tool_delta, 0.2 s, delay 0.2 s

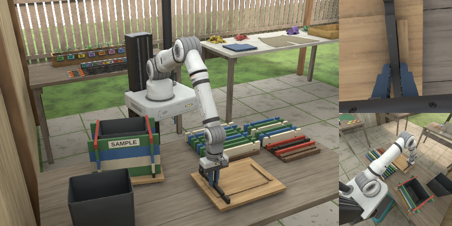R 155 827 1111, 0 100 0, -92 0 -39, 13. Base. Camera 880, -1 41 91, 100 3 0

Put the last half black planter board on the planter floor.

R500500497500500500511 B500500500
